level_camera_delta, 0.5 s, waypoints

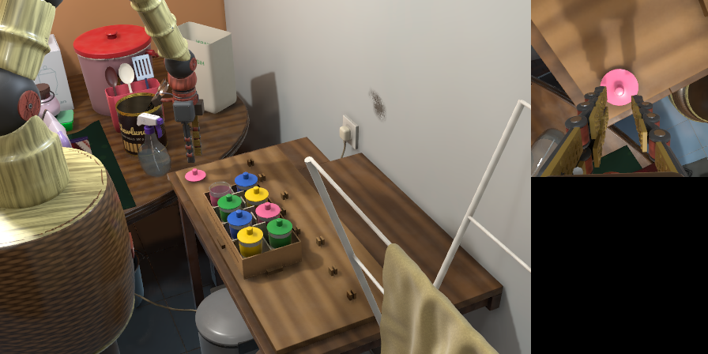R -261 979 1600, 0 100 -1, -9 -1 -100, 29. Base. Camera 1085, -3 56 83, 100 5 0

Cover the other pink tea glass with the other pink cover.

R500551499501500500500 B500500500
